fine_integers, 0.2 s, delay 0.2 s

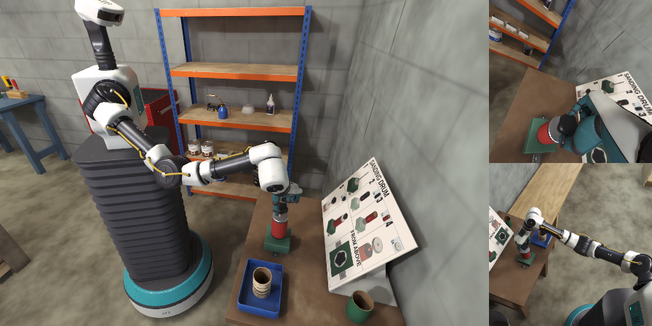R 566 -446 182, 0 0 -100, 71 70 0, 24, tips 15 18 124, 15 71 125, 6 45 63, -10 42 56, -22 42 51. Base. Camera 355 -982 717, 13 83 -54, 99 -16 -1
56574,-44583,18151,12153,28947,-35,2443,1509,1841,12419,1458,7098,12520,649,4471,6251,-995,4227,5589,-2186,4203,5055,0,0,0

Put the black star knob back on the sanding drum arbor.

56555,-44590,17168,12160,28944,-23,909,1627,3867,12011,1734,5144,12024,650,4479,6253,-1045,4180,5652,-2148,4205,5041,-3,-2,2
